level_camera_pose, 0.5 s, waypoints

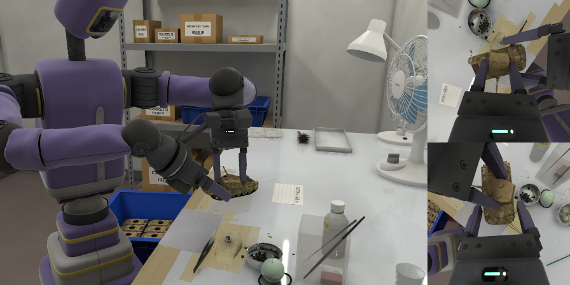R 4 275 645, 69 64 35, 46 0 -89, 61. L 32 257 660, 4 94 -35, -99 0 -10, 37. Camera 397, 0 28 96, 100 0 0
R501569411569564535546500411061 L508564415504594465401500490037

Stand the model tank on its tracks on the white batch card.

R497565409568564535546500411060 L508564415504594465401500490033
